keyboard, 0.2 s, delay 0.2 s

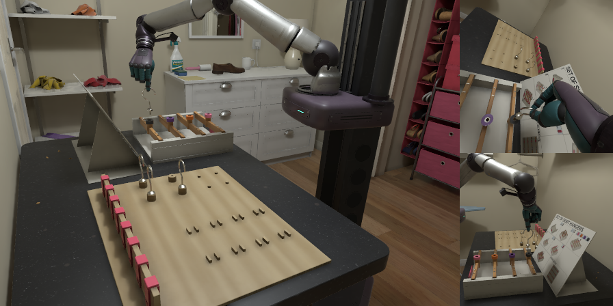R -288 247 1218, 0 100 -1, 2 -1 -100, 0, tips 15 40 124, 17 52 125, 6 44 69, -9 37 63, -20 39 55. Base. Camera 1223, 1 37 93, 100 -3 0

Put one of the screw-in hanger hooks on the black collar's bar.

-
